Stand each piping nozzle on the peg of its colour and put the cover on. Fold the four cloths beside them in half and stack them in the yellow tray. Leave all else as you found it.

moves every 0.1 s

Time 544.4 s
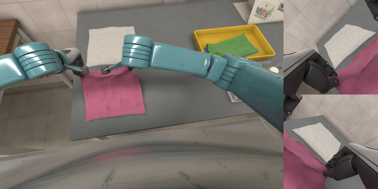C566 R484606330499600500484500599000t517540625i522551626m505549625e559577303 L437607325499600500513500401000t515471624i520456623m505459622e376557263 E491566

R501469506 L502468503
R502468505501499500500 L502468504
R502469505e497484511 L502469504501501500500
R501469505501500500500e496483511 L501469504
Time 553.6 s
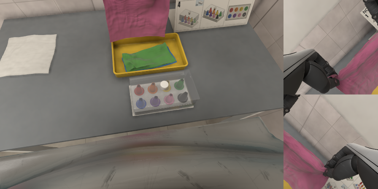C566 R513558378498600508481492598000t517540625i522551626m505549625e579534315 L465558371499600508511508401000t515470624i520456623m505459622e414533298 E491566

R499500500 B500472500
B500480500
B500488500
hold
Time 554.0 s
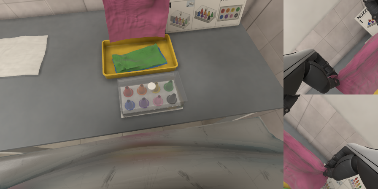C566 R513558378498600508481492598000t517540625i522551626m505549625e579534315 L465558371499600508511508401000t515470624i520456623m505459622e414533298 E491566

hold
hold
hold
hold
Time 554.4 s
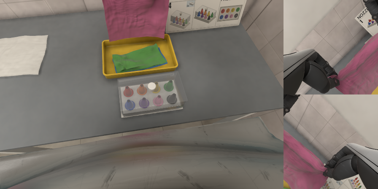C566 R513558378498600508481492598000t517540625i522551626m505549625e579534315 L465558371499600508511508401000t515470624i520456623m505459622e414533298 E491566

hold
hold
hold
hold
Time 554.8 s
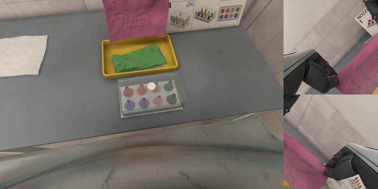C566 R513558378498600508481492598000t517540625i522551626m505549625e579534315 L465558371499600508511508401000t515470624i520456623m505459622e414533298 E491566

hold
hold
hold
hold
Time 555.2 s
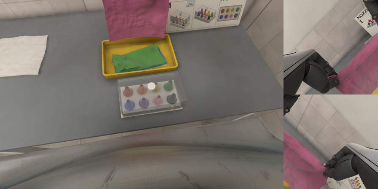C566 R513558378498600508481492598000t517540625i522551626m505549625e579534315 L465558371499600508511508401000t515470624i520456623m505459622e414533298 E491566

R500503502 L500503502
R500506505501500500500 L499506504501500500500
R499509508502500500500 L499510506502500500500
R499511509502500500500 L499512508502500500500
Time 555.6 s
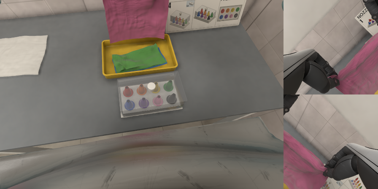C566 R513560380498600509481491598000t517540625i522551626m505549625e579535315 L465560373499600510511510401000t515470624i520456623m505459622e414534298 E491566

R499511510502500501500 L499513509502500500500
R500512510502500501500 L499513508502501500500
R500513509503501500500 L499514507502501501500
R500513508503501500500 L498514507502500501500
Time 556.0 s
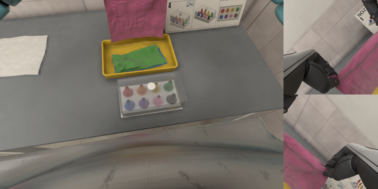C566 R513565384498599512481487597000t517540625i522551626m505549625e578538315 L464566376498599512510512401000t515470624i520456623m505459622e415538297 E491566

R500514505 L499515505502500500500
R500515503 L500515502
R500515500 L500515500
R501515498 L500515498
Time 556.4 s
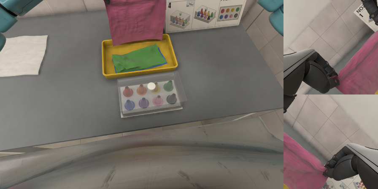C566 R512572386497599514482486597000t517540625i522551626m505549625e578542315 L464572378498599514510514402000t515470624i520456623m505459622e415541297 E491566

R502513495 L501513494499500500500
R502511491499500500500 L501512491
R502509488498500500500 L501509488499500500500
R502507487498500500500 L501507487498500500500
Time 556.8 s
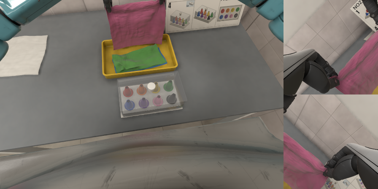C566 R513576383497599513482487597000t517540625i522551626m505549625e580545313 L465577375499599513510513401000t515470624i520456623m505459622e413545296 E491566

R502507486498500500500 L502507486497500500500
R502507486498500499500 L502507486e494501498
R502508487498500499500 L502508487498500500500
R502509488498500500500e507500497 L501509488498500500500
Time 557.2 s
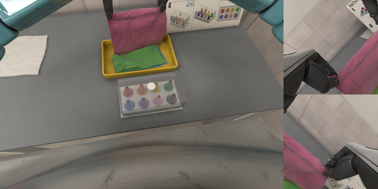C566 R514580376498599510482490598000t517540625i522551626m505549625e583546312 L466580368499599510511510401000t515470624i520456623m505459622e411546295 E491566

R502510489497500500500 L502510488497500499500
R501510489 L502510489497500499500
R501510490498500499500 L501510490
R502508491498500499500 L501508491498500500500
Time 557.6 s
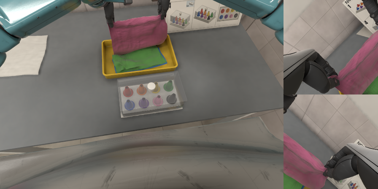C566 R514584372498600507482493598000t517540625i522551626m505549625e585547311 L466584364500600507511507401000t515470624i520456623m505459622e409548294 E491566

R501506493498500500500 L501506494
R501504495 L501504496499500500500
L500502498
hold
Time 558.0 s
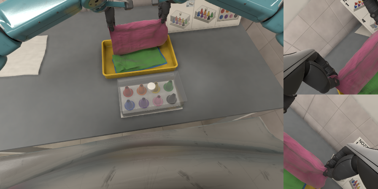C566 R515586369499600505482495598000t517540625i522551626m505549625e586548310 L467587361500600505511505401000t515470624i520456623m505459622e409549293 E491566

hold
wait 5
R500502497 L500503497
R500505494499500499500 L501506494499500500500
R501509491498500499500 L501509491
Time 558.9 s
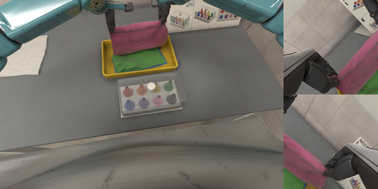C566 R515587368499600505482495598000t517540625i522551626m505549625e586548310 L467588360500600504511504401000t515470624i520456623m505459622e409550293 E491566

R502511489 L501510490498500500500
R503512489498500500500 L502511489
R503511489498500500500 L502511488498500500500
R502511488498500500500 L502512488498500500500
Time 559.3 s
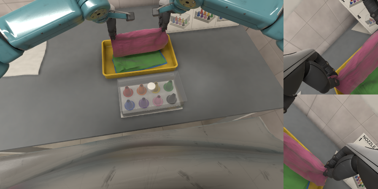C566 R516592363499600502482498598000t517540625i522551626m505549625e588551308 L468592355500600502511502401000t515470624i520456623m505459622e408553292 E491566

R502511488498500499500 L501512488498500500500
R502512489 L501512488498500500500
R502512489498500500500 L501511489498500500500
R503511489 L502511489
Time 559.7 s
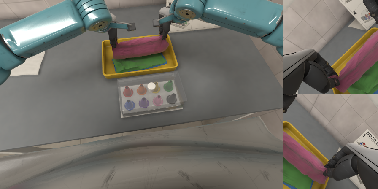C566 R517597358500600499482501598000t517540625i522551626m505549625e590553307 L468597350500600499511499401000t515470624i520456623m505459622e407556290 E491566

R503511489499500500500 L502511489498500500500
R502510490499500499500 L502510489
R501509491498500499500 L501509491e497502498
R501507493 L500507493499500500500
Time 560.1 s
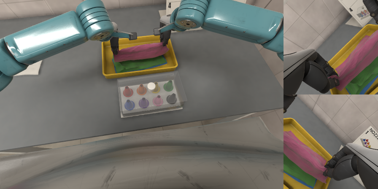C566 R518601354501600498482502598000t517540625i522551626m505549625e591555305 L469602346500600498511498401000t515470624i520456623m505459622e406558289 E491566

R501505495 L500504495
hold
L500501499
hold
hold
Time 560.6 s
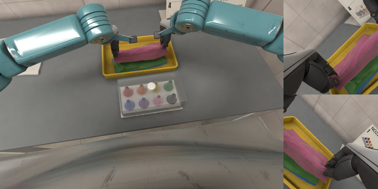C566 R518602353501600497482503598000t517540625i522551626m505549625e591556304 L469603344500600497511497401000t515470624i520456623m505459622e406559288 E491566

hold
R500503501500499500500 L500504501500498500500
R499507502 L500507501500496500500
R499510506500498500500 L499510504500496500500
R499510509 L499510508500496500500
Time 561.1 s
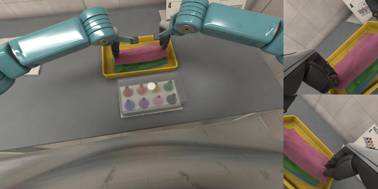C566 R517604354501600497480503598000t517540625i522551626m505549625e591556304 L469605345500600497515497401000t515470624i520456623m505459622e407560288 E491566

R498509512501499500500 L498508511501497500500
R498507514e495499503 L498506513
R498505515501500501500 L498505514501500500500
R498504515 L498505515502501500500
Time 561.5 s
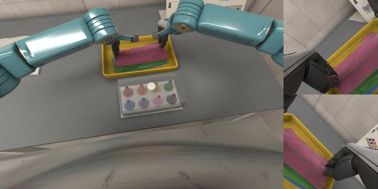C566 R517608360500600498479502598000t517540625i522551626m505549625e589557306 L468609351500600498518498402000t515470624i520456623m505459622e409561289 E491566

R498505515501500500500 L498505515
R497505515502500500500 L498506514501500500500
R497506514 L498507513
R498508513 L498508513
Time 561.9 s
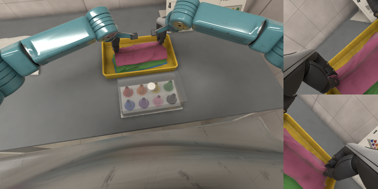C566 R516610366500600500479500598000t517540625i522551626m505549625e585558307 L467611357500600500518499402000t515470624i520456623m505459622e411561290 E491566

R498509513 L498508513
R499509513 L498508512
R498509513 L498509512
R499510512 L498510511
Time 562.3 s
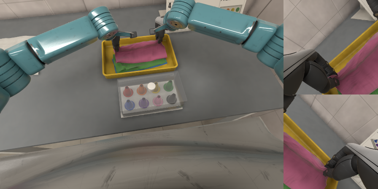C566 R515614372500600500479500598000t517540625i522551626m505549625e582559308 L467615362500600499517499402000t515470624i520456623m505459622e414562290 E491566

R498510510 L498510509
R499509508 L499509507
R499507506 L499507506
R500505504 L499505504
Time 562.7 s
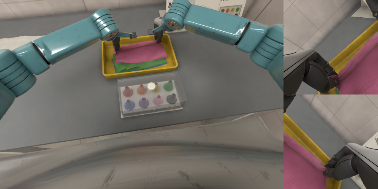C566 R514618375500600500479500598000t517540625i522551626m505549625e578561308 L466619365500600500517500402000t515470624i520456623m505459622e417563291 E491566

hold
R500501501
L500500500
hold
hold
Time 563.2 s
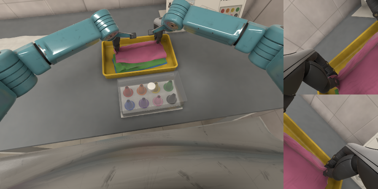C566 R514619376500600500479500598000t517540625i522551626m505549625e578561308 L466619366500600500518500402000t515470624i520456623m505459622e417563291 E491566

hold
R500500500502500500500 L500501500502500501500
R500501500504500501500 L500502500504500501500e497500500
R501503500505500501500 L500503500505500501500
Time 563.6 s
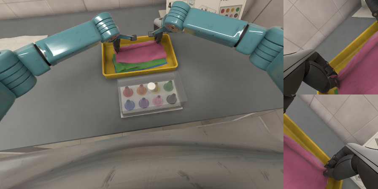C566 R514619376499600504479496598000t517540625i522551626m505549625e579561308 L466620366499600504518504402000t515470624i520456623m505459622e417563291 E491566

R501504500506500501500 L499502501507500501500
R500504500507500501500e505503496 L500503500507500501500
R500503500506500502500 L500503499506500501500
R500501500504500502500 L500502500504500501500
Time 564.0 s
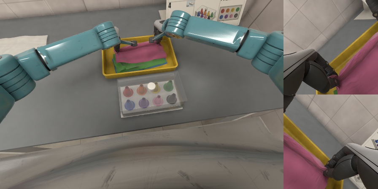C566 R514620376497599512480487597000t517540625i522551626m505549625e581563306 L466621366498599513517513402000t515470624i520456623m505459622e415565289 E491566

R501502500503500501500 L500502500503500501500
R500501500
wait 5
L499500500
hold
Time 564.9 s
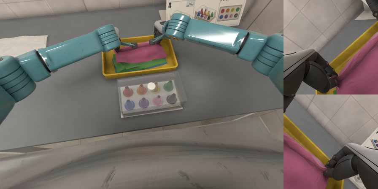C566 R514620376496599514480485597000t517540625i522551626m505549625e581564306 L466621367497599515517515403000t515470624i520456623m505459622e415566289 E491566

hold
hold
Rt502527487i497482491m499494496 Lt503477492i499512494m500501499
Rt500511495i499496497m499505499 Lt501488497i500497500m499489502
Rt499491499i499515501m499515500 Lt500501500i501482503m499480503
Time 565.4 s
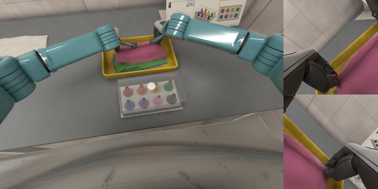C566 R514620376496599514480485597000t516540624i522553626m504552624e581564306 L466621367497599515517515403000t515468623i520453624m505454623e415566289 E491566

Rt499484500i499519501m500515501 Lt500507501i501478502m499476503
Rt500481500i499518499m500518501 Lt500511501i501476500m500484501
Rt500488501i500509499m500510501 Lt500507501i500487500m500489501
Rt500496500i500502499m500505500 Li500495500
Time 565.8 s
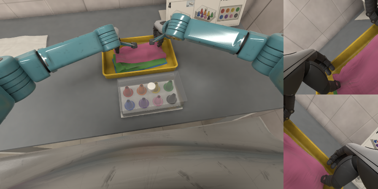C566 R514620376497599514480485597033t515523624i521571625m504570625e581564306 L466621367497599515517515403030t515476624i521429625m504432625e415566289 E491566

hold
hold
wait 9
R500494501499500499500 L500494500499500499500
R499486501498501499500 L500486501498500499500
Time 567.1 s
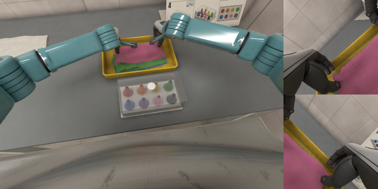C566 R514619376497599514480486597032t515523624i521570625m504570625e581563306 L466620366498599514517514403031t515477624i521430626m504431626e415565289 E491566

R499478500497501499500 L499478501497500499500
R499474498495501499500 L498473500496500499500
R499472496494502499500 L497471499495501499500
R498473494494503499500 L497471498494502499500e494481506
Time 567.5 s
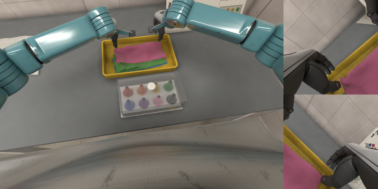C566 R514609375498600508482492598032t515523624i521570625m504570625e581558308 L465610366499600509517509402031t515477624i521430626m504431626e413560291 E491566

R498476494495503499500 L496474498494502500500
R498479495496502499500 L497478498495501500500
R499485496497501499500 L498484499496501499500
R499489497497501499500 L498488500
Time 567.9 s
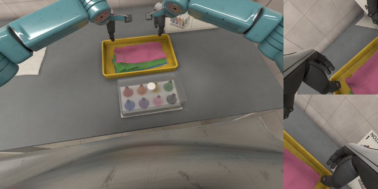C566 R513601373500600502484498599032t515523624i521570625m504570625e580554310 L464601365500600502515502401031t515477624i521430626m504431626e411554292 E491566

L498494500499500500500
R500498500 L500498499
hold
hold
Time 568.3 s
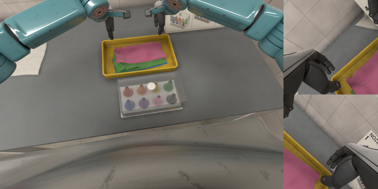C566 R513599373501600500485500599032t515523624i521570625m504570625e580554311 L463599365500600500515500401031t515477624i521430626m504431626e411554293 E491566

hold
B500501500
R500500500 B500505500
B500512500
B500521500
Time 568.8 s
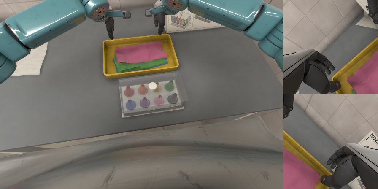C566 R513599373500600500485500599032t515523624i521570625m504570625e579554311 L463599365500600500515500401031t515477624i521430626m504430626e410554292 E491566

B500530501
B500538501
B500545500
B500551500
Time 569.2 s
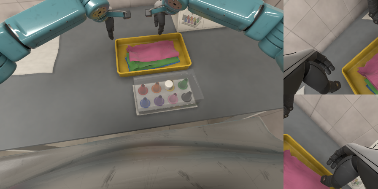C566 R513599373500600500485500599032t515523624i521570625m504570625e580554311 L463599365500600500515500401031t515477624i521430626m504430626e411554293 E491566

B500557501
B501561501
B501564501
B500566501
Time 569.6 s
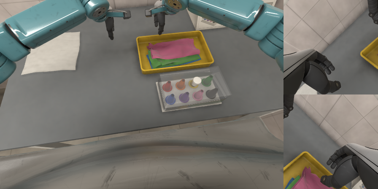C566 R513599373501600500485500599032t515523624i521570625m504570625e580554311 L463599365500600500515500401031t515477624i521430626m504430626e411554293 E491566

B500567501
B500567501
B500566501
B500564500
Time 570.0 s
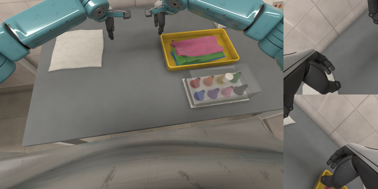C566 R513599373501600500485500599032t515523624i521570625m504570625e580554311 L463599365500600500515500401031t515477624i521430626m504430626e411554293 E491566

B500561500
B500556501
B501551501
B501544501
